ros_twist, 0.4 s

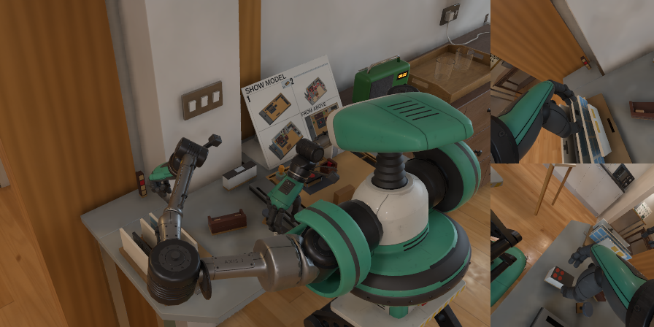R 338 39 88, 0 0 -100, -8 100 0, 48, tips 15 15 124, 23 79 125, 6 78 125, -10 41 66, -21 40 59. L 524 280 204, 0 0 -100, -98 -18 0, 42, tips 15 -18 124, 24 -75 125, 6 -75 125, -10 -40 66, -21 -39 60. Base. Camera -405 777 1070, 63 -50 -59, -63 -77 -1

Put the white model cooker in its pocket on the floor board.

right_twist: {linear: {x: 0.000, y: 0.000, z: -0.013}, angular: {x: 0.00, y: 0.00, z: 0.00}}
right_gripper: {position: 0.048}
right_thumb: {thumb_x: 0.000, thumb_y: 0.004, thumb_z: 0.000}
right_index: {index_x: 0.000, index_y: -0.003, index_z: 0.000}
right_middle: {middle_x: 0.000, middle_y: -0.002, middle_z: 0.000}
right_ring: {ring_x: 0.000, ring_y: 0.000, ring_z: 0.000}
right_little: {little_x: 0.000, little_y: 0.000, little_z: 0.000}
left_twist: {linear: {x: 0.000, y: 0.000, z: 0.000}, angular: {x: 0.00, y: 0.00, z: 0.00}}
left_gripper: {position: 0.042}
left_thumb: {thumb_x: 0.000, thumb_y: 0.000, thumb_z: 0.000}
left_index: {index_x: 0.000, index_y: 0.000, index_z: 0.000}
left_middle: {middle_x: 0.000, middle_y: 0.000, middle_z: 0.000}
left_ring: {ring_x: 0.000, ring_y: 0.000, ring_z: 0.000}
left_little: {little_x: 0.000, little_y: 0.000, little_z: 0.000}
cmd_vel: {linear: {x: 0.000, y: 0.000}, angular: {z: 0.000}}
